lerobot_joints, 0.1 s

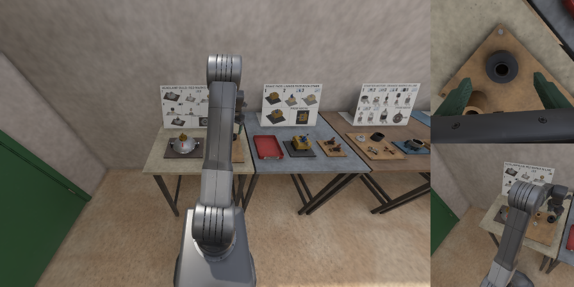R joints 6 51 68 0 61 35, 643 -130 942, 0 0 -100, -66 -75 0, 86. Torso joints 493. Camera -86 -2 1537, 71 -1 -71, -1 -100 0
{"j1.pos": 6.3, "j2.pos": 50.7, "j3.pos": 68.3, "j4.pos": 0.0, "j5.pos": 61.1, "j6.pos": 35.0, "grip.pos": 78, "t1.pos": 493.0}

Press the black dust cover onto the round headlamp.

{"j1.pos": 6.3, "j2.pos": 51.8, "j3.pos": 68.6, "j4.pos": -0.1, "j5.pos": 59.5, "j6.pos": 35.1, "grip.pos": 78, "t1.pos": 493.1}
